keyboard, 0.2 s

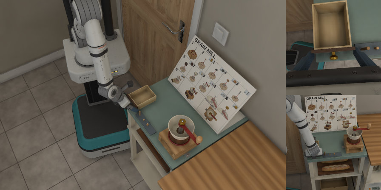R -67 1193 810, 42 87 28, 54 1 -84, 103. Base. Camera 1224, 0 81 58, 100 0 0

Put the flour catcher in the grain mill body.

> r9 x10
